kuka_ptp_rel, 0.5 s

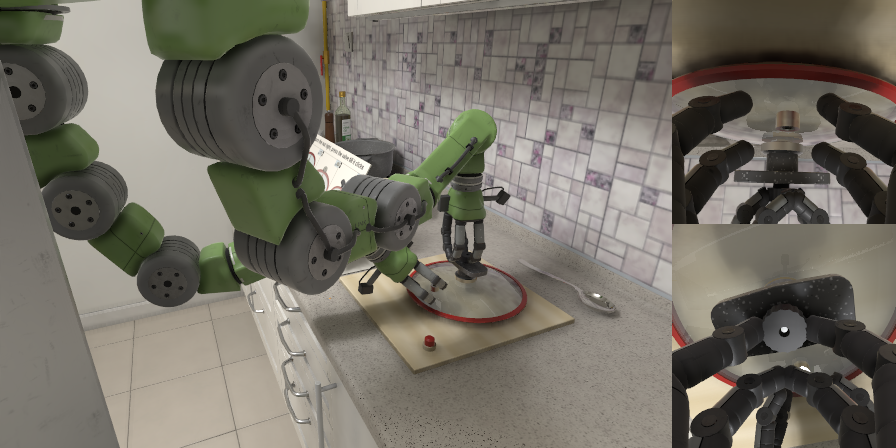R joints 6 18 53 36 129 136 -98, 606 -253 1002, 0 0 -100, -76 -65 -1, 20, tips 18 -17 145, 18 19 145, -18 4 146, -18 -4 146. L joints -45 10 14 83 152 72 81, 539 -212 953, 59 -42 -69, 57 82 -1, 39, tips 18 28 146, 18 -28 146, -18 -28 146, -18 28 146. Torso joints 792. Base. Camera -212 -498 1429, 76 52 -39, 55 -84 -3

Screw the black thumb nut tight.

R: PTP_REL {A1 -0.57, A2 8.05, A3 -13.42, A4 6.76, A5 -2.39, A6 3.15, A7 52.79}
R: GRIP(5.0)
R: SET_thumb({thumb_x 0.0, thumb_y 1.3, thumb_z -1.2})
R: SET_index({index_x 0.0, index_y -0.9, index_z -3.0})
R: SET_middle({middle_x 0.0, middle_y -1.0, middle_z -3.0})
R: SET_ring({ring_x 0.0, ring_y 1.0, ring_z -3.0})
L: PTP_REL {A1 0.00, A2 -0.06, A3 0.03, A4 0.07, A5 -0.01, A6 0.03, A7 -0.01}
L: GRIP(40.7)
